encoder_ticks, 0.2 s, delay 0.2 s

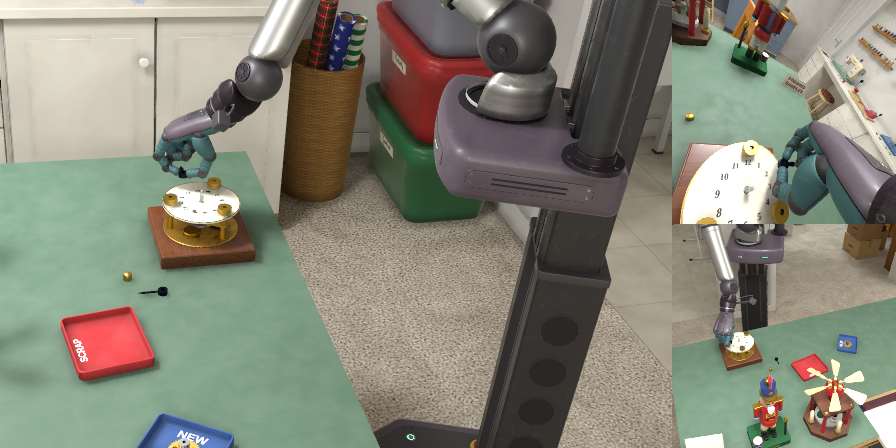R joints 27 59 25 108 29 -27 -45, 566 -40 103, 2 0 -100, 99 -13 2, 4, tips 18 33 106, 18 59 108, 7 45 65, -10 42 57, -22 41 52. Torso joints 847. Base. Camera 260 1416 977, 2 -84 -54, -99 -9 11
2357,2720,2332,3279,2379,1743,1539,4,18,33,106,18,59,108,7,45,65,-10,42,57,-22,41,52,847,0,0,2048

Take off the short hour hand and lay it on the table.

2373,2871,2299,3044,2312,1848,1508,0,18,35,105,19,55,106,7,45,65,-10,42,57,-21,41,52,847,0,0,2048
